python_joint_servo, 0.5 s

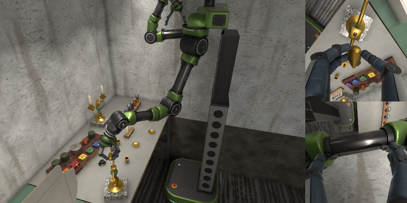R joints -3 75 131 -2 114 1, 269 -207 1615, 0 0 -100, 100 0 0, 126, tips 0 -75 146, 12 74 147, -12 74 147. L joints 53 19 85 9 -64 166, 436 667 1048, 0 0 -100, 76 65 0, 19, tips 0 18 144, 12 -18 146, -12 -18 146. Torso joints 830. Base. Camera -22 1383 1854, 25 -83 -49, -96 -28 -1
right.servo_j([-0.048, 1.316, 2.281, -0.033, 1.989, 0.023])
right.gripper.move(0.126)
right.move_thumb(0.000, -0.075, 0.146)
right.move_index(0.012, 0.074, 0.147)
right.move_middle(-0.012, 0.074, 0.147)
left.servo_j([0.929, 0.328, 1.480, 0.165, -1.121, 2.896])
left.gripper.move(0.019)
left.move_thumb(0.000, 0.018, 0.144)
left.move_index(0.012, -0.018, 0.146)
left.move_middle(-0.012, -0.018, 0.146)
torso.move(0.830)
base.move(0.000, 0.000, 0.000)

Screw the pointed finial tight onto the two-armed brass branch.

right.servo_j([-0.047, 1.317, 2.281, -0.033, 1.988, 0.023])
left.servo_j([0.936, 0.321, 1.494, 0.158, -1.130, 2.905])
left.gripper.move(0.004)
left.move_thumb(0.000, 0.011, 0.142)
left.move_index(0.012, -0.011, 0.144)
left.move_middle(-0.012, -0.011, 0.144)
